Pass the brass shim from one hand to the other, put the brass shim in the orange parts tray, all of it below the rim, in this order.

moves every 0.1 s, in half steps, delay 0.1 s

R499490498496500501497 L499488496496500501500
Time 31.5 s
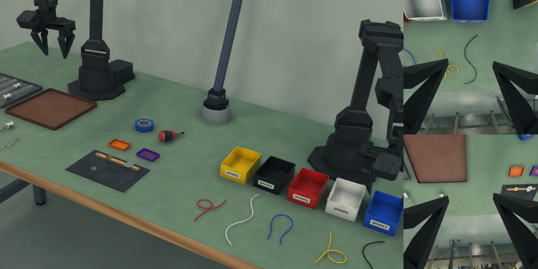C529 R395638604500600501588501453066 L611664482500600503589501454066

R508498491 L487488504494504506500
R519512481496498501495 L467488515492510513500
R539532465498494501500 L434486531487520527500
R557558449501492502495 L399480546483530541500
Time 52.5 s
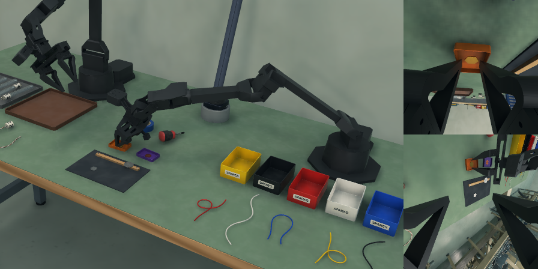C529 R410657590556579473569438462065 L447697577454584528463510408026

hold
hold
hold
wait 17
L492480502501500504496
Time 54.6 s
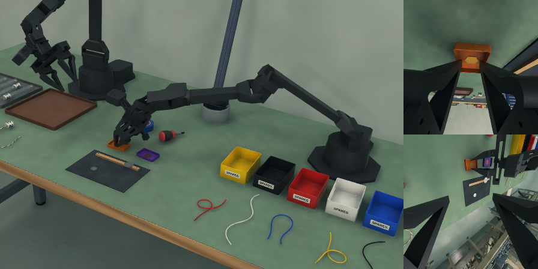C529 R410657590555579473569438462065 L447697577454584528463510408026

hold
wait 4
L492476502
L494464502
L494452500
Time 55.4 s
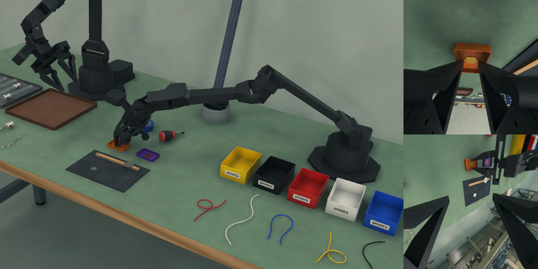C529 R410657590555579473569438462065 L447697578454584528463511408022

L492438500
L490420501
L490404501
L490400501
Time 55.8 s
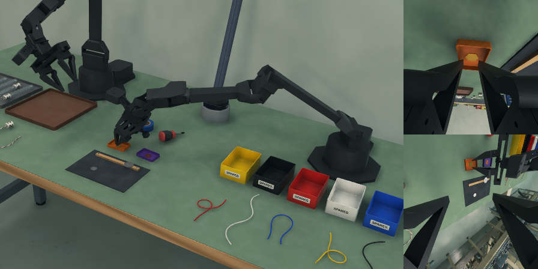C529 R410657590555579473569438462065 L447694578455585529463512408022

L490408501
hold
hold
hold
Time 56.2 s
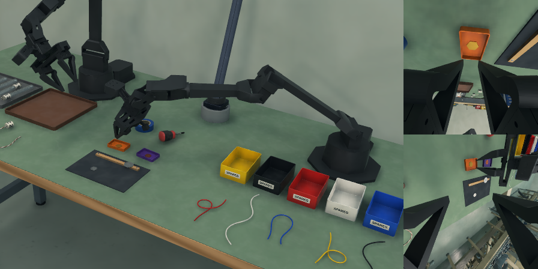C529 R410657590555579473569438462065 L447690578456585529463512408022

L500424500499500511505
L513404500499500511516
L532374501
L548354500500500513520
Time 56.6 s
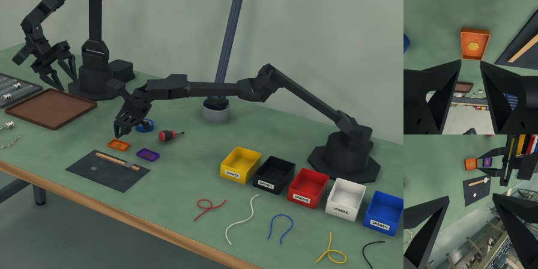C529 R410657590555579473569438462065 L450685578457586528463512408038

L570352501
L582362500500500513515
L583380497
L572394496499500511505
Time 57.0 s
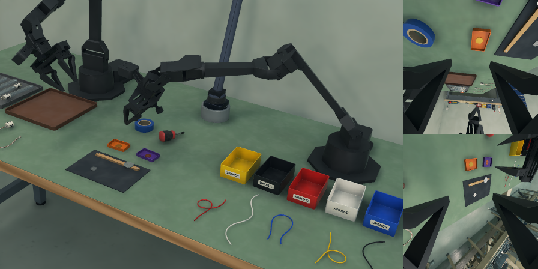C529 R410657590555579473569438462065 L462670578455585528463511408062

L560412496
L545426496
L526438496
hold
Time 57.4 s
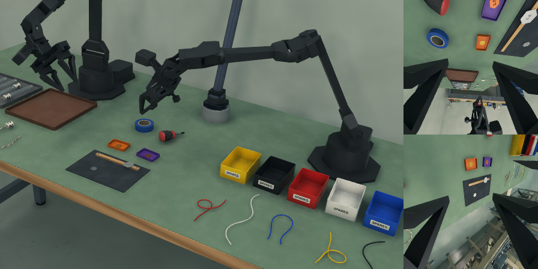C529 R410657590555579473569438462065 L470664578455585528462511408066

L503454497
hold
hold
hold
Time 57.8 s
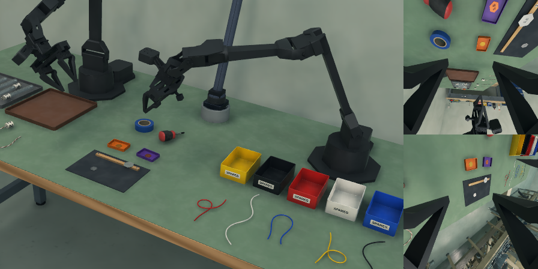C529 R410657590555579473569438462065 L471664578456585528463511408066

hold
hold
hold
hold
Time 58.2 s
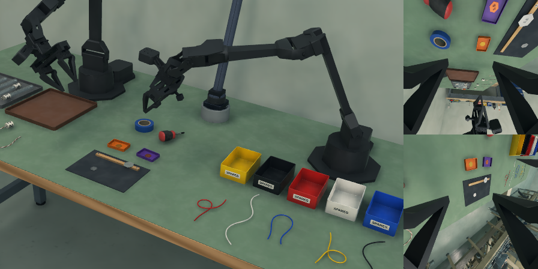C529 R410657590555579473569438462065 L471664578456585528463511408066

hold
hold
hold
hold
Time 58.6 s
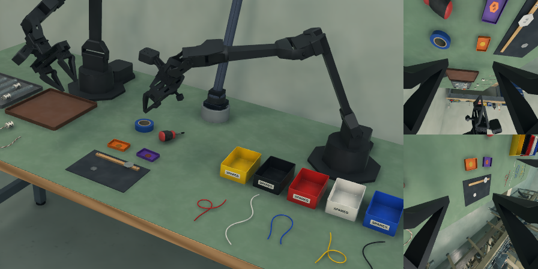C529 R410657590555579473569438462065 L471664578456585528463511408066

done
